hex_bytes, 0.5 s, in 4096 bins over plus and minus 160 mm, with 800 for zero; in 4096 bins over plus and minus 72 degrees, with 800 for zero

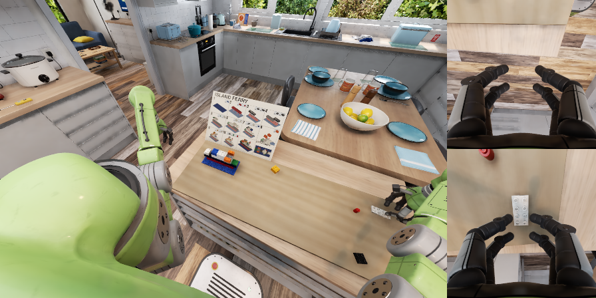R 695 624 214, 0 100 0, 49 0 87, 27, tips 18 -21 146, 18 21 146, -18 22 146, -18 -22 146. L -296 534 495, 0 100 0, -42 0 -91, 43, tips 18 30 146, 18 -29 146, -18 -30 146, -18 30 147. Base. Camera 680, 0 75 66, 100 0 0

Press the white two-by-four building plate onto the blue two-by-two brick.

8087F58E98018007F5E5A8008287F38007B67F98007B67F980083D7F9800800800800800800A79800800800800800800800800800800800800800800800
